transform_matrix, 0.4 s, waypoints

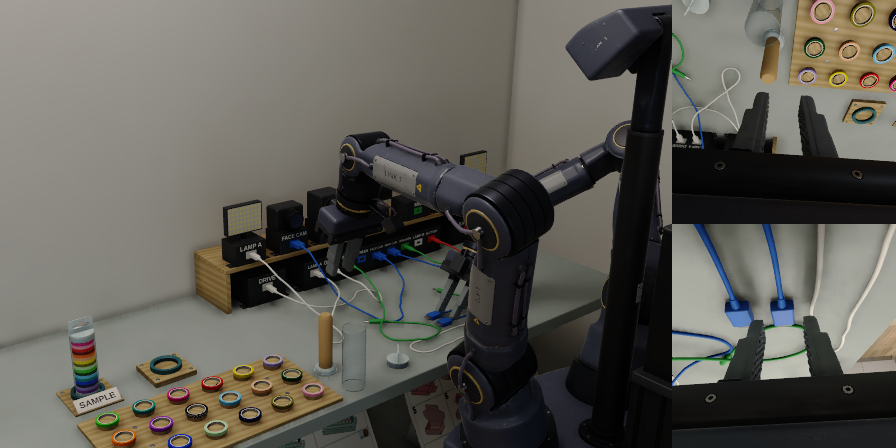R 414 -63 831, 0 57 -82, -100 0 1, 32. L 338 290 1047, 31 -1 -95, 1 100 0, 25. Base. Camera -702 1105 1593, 74 -58 -34, -61 -79 0
right matrix: -0.005 -1.000 -0.004 0.414 -0.820 0.002 0.572 -0.063 -0.572 0.006 -0.820 0.831; gripper: 0.032
left matrix: -0.952 0.006 0.307 0.338 0.005 1.000 -0.006 0.290 -0.307 -0.004 -0.952 1.047; gripper: 0.025
base: 0.000 0.000 0.000

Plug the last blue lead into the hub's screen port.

right matrix: -0.008 -1.000 0.005 0.413 -0.822 0.010 0.570 -0.058 -0.570 0.000 -0.822 0.816; gripper: 0.000
left matrix: -0.949 0.005 0.314 0.338 0.004 1.000 -0.002 0.290 -0.314 -0.001 -0.949 1.047
